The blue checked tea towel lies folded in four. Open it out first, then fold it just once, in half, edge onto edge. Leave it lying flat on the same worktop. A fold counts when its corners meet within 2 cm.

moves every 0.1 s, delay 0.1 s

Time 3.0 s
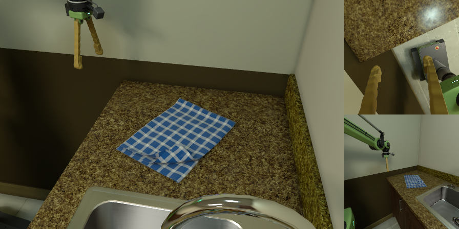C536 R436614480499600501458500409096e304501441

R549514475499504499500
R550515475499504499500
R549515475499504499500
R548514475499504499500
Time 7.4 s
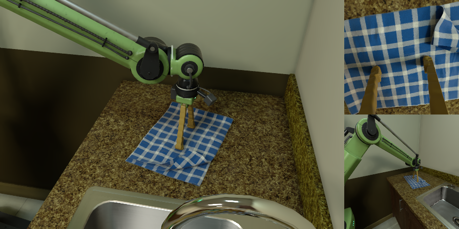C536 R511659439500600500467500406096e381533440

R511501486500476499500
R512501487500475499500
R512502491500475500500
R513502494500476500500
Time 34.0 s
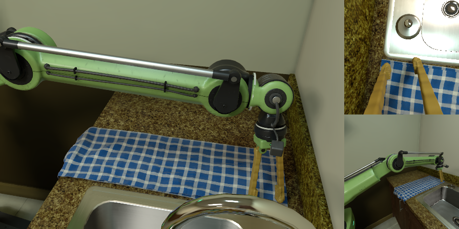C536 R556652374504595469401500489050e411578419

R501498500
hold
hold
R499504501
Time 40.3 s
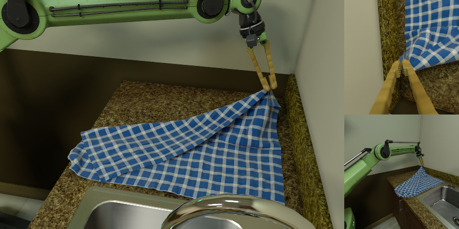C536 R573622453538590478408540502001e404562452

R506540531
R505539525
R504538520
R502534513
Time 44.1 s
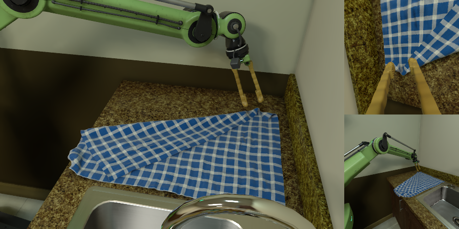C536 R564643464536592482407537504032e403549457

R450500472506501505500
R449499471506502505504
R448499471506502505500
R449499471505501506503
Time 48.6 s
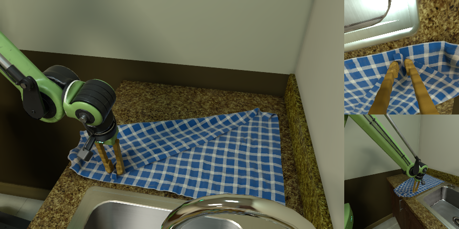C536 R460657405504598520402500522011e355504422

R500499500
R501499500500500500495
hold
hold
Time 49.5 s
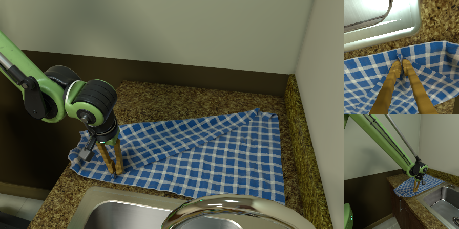C536 R461657405504598520402500522001e356504422

hold
hold
hold
R498491505
R497482511
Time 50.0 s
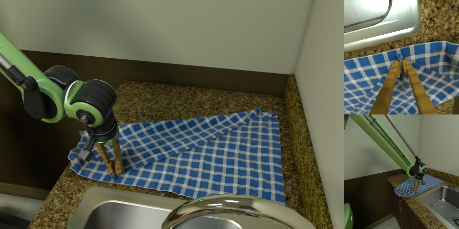C536 R461657405504598520402500522001e356504422

R495473518
R495467523
R493462530
R492459537
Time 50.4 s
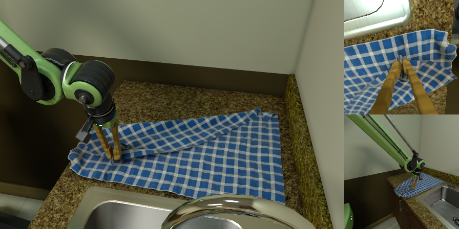C536 R460647411504598520402500522001e348499426

R491460541
R490462543500499499500
R490465545499494499500
R490468546498490499500
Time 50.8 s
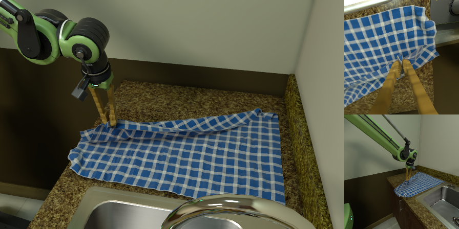C536 R456630429504598519402500521002e332493434

R490472548498488499500
R488476550497487498500
R488491551497486498500
R488508551497486499500
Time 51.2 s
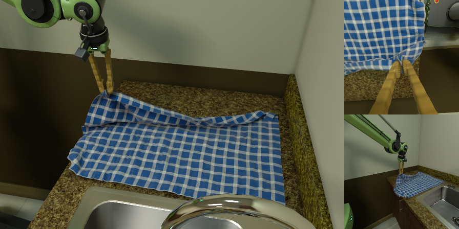C536 R452618449503599514400502504002e321490439

R489520550497486500500
R489526549497486500500
R489530546497487500500
R490533544497487500500
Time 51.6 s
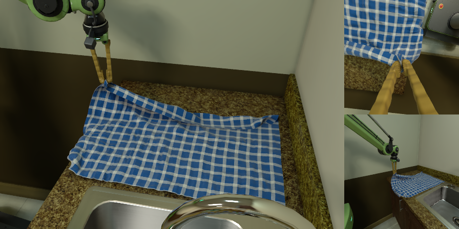C536 R447625471502600508402503482002e324491444

R490533541498487500500
R491533537498487500500
R492532532498488501500
R493530528498490501500
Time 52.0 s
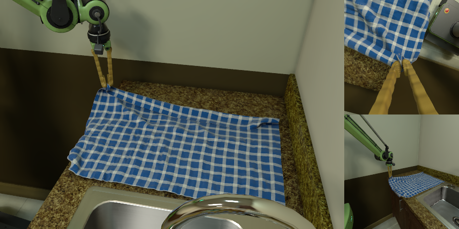C536 R443640489501600504407502463002e334494452

R494526521498493501500
R495522516499495500500
R497518512499496500500
R497513509499497500500
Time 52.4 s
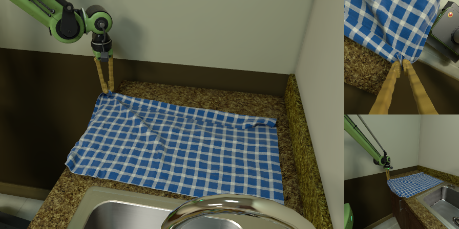C536 R441653499500600500412500452002e343499459

R498506505500498501500
hold
R499499500500500500500
hold
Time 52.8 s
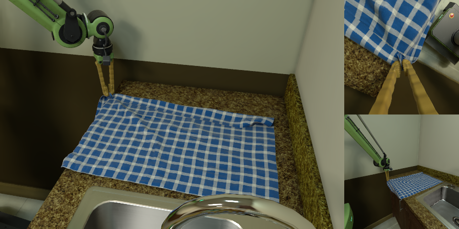C536 R441657501499600500414499449002e346500461

hold
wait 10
R499499501500500500512
R498500502500500500522
R498501504
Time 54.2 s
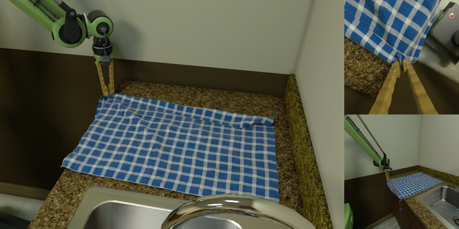C536 R441657501499600500414499450002e346500461

R496501506
R493501512
R489500518
R486497522
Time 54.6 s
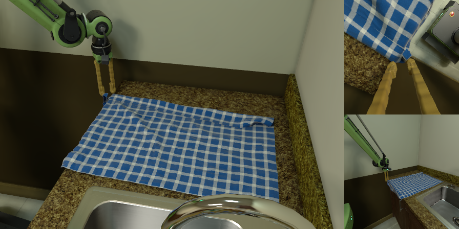C536 R438657505499600500414499450024e346501463

R486491521
R490482514
R494476506
R497477501
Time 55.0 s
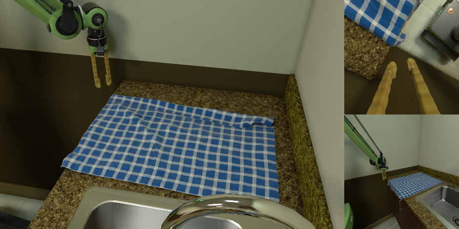C536 R434652512500600499414499450024e342499464

R498482501
R499490501
R499496500
hold
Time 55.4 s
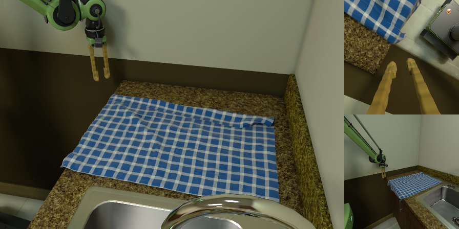C536 R433646513499600500414499450024e337497461

hold
hold
hold
hold
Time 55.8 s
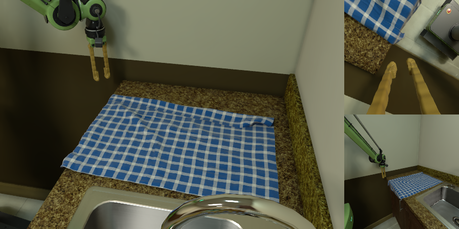C536 R434646513499600500414499450024e337497461

hold
hold
hold
hold
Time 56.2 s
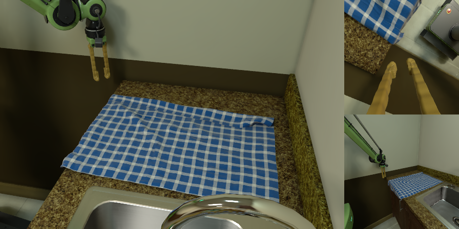C536 R434646513499600500414499450024e337497461

hold
hold
hold
hold
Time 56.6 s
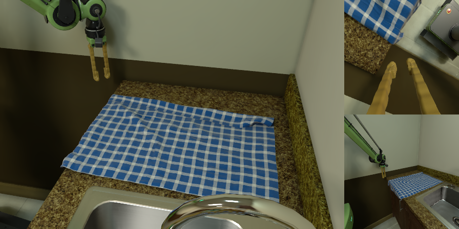C536 R434646513499600500414499450024e337497461

hold
hold
R508499496
R519499491500501500500
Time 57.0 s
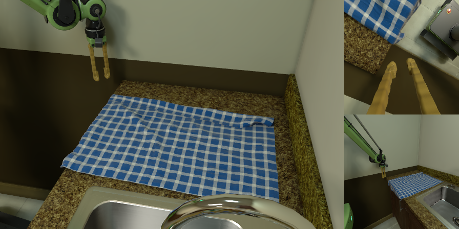C536 R434646512499600500414499450024e337497461

R530500486500502500500
R538499483500503500497
R546499478500504499500
R552500475500504499495
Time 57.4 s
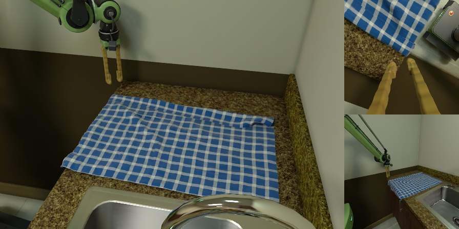C536 R449646505499600500412499453022e344499461

R552499473499504497500
R553499472499504495500
R552499471499505493500
R552499470499506492500
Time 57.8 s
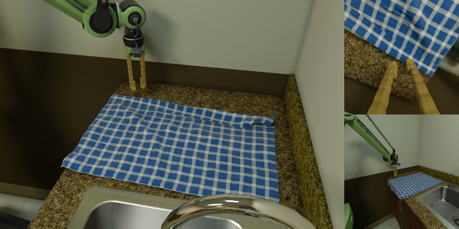C536 R472646493503600500409502459019e356504459

R552499470499505491500
R552499470499505491497
R553499470499506492500
R552499470499505492500
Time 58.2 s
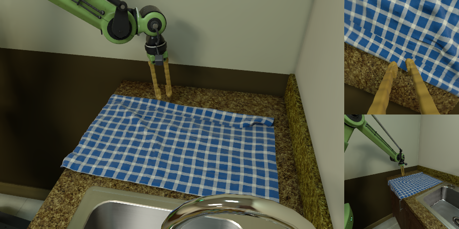C536 R496646480513599498407512466019e365510456

R551498470499505491500
R552498470500506491500
R552499470500506492500
R552499470499505492500
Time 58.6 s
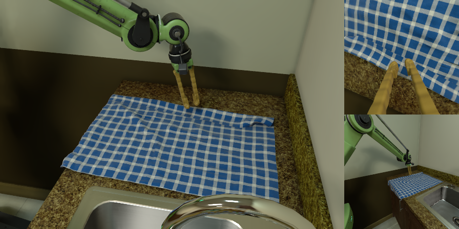C536 R519646466523597497406522474016e376517452

R552498470499505491500
R552499471499505491497
R552501472499505492500
R552505475499504493500
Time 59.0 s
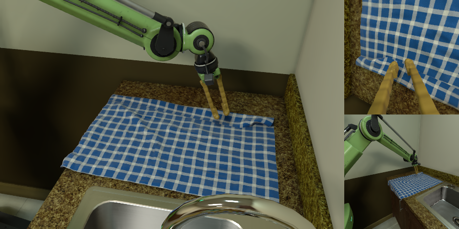C536 R542647452533594494407531481013e387527447

R549511480499502495500
R546516486
R539517494
R530514502
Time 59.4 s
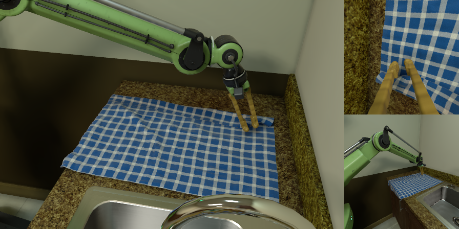C536 R564653444537593492408535484013e401543444

R518509513
R510506522
R505502526
R504500526
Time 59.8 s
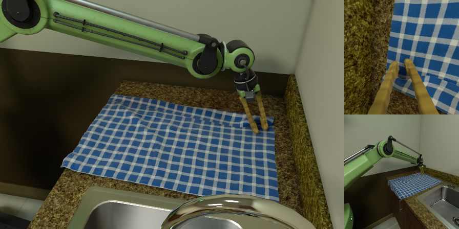C536 R571657450537592492408536484013e408555446

R505500526
R505500526
R505500527
R504500526
